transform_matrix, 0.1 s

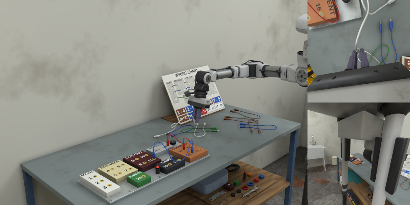R 655 348 102, 0 24 -97, 100 2 1, 10. Base. Camera -545 1742 772, 70 -65 -30, -68 -73 -2
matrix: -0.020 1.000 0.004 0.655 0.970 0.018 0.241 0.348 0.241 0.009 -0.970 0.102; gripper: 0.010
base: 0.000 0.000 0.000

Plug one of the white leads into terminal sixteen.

matrix: 0.150 0.986 0.068 0.622 0.911 -0.164 0.377 0.377 0.383 0.005 -0.924 0.129; gripper: 0.000
